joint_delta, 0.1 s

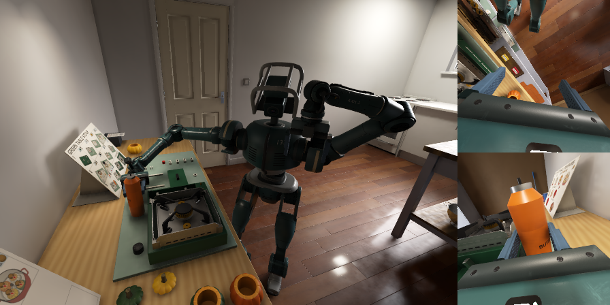R joints 71 85 -90 82 17 50 -115, 525 -425 120, 71 70 -1, 70 -71 0, 55. L joints 155 42 -110 106 142 -102 62, 309 170 327, 0 0 -100, 0 100 0, 110. Torso joints 313. Base. Camera 991 194 618, -83 -37 -42, -42 91 2

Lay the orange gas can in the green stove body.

R537499512485402525595490
